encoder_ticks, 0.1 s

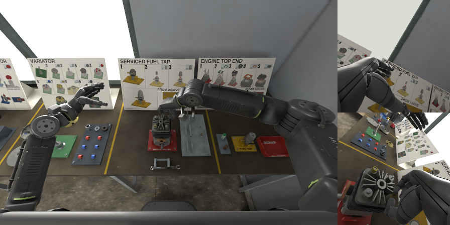R joints 68 33 -84 104 66 -52 7, 478 8 183, 0 0 -100, 42 91 0, 5, tips 16 28 90, 15 53 91, 6 37 59, -8 34 53, -17 34 48. L joints -7 34 14 116 85 -37 31, 504 255 299, 38 -90 -22, -92 -35 -17, 81, tips 13 10 103, 18 -89 104, 3 -89 105, -11 -90 102, -24 -88 86. Torso joints 814. Base. Head 0 53. Camera 128 1 676, 60 0 -80, 0 -100 0
2824,2421,1094,3237,2803,1453,2130,5,16,28,90,15,53,91,6,37,59,-8,34,53,-17,34,48,1971,2431,2204,3373,3012,1625,2406,81,13,10,103,18,-89,104,3,-89,105,-11,-90,102,-24,-88,86,814,0,0,2048,2047,2648

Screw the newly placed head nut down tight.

2824,2420,1095,3236,2803,1453,2130,6,8,28,90,21,53,91,6,37,58,-8,34,53,-17,34,48,1971,2431,2204,3373,3012,1625,2406,81,13,10,103,18,-89,104,3,-89,105,-11,-90,102,-24,-88,86,814,0,0,2048,2047,2648
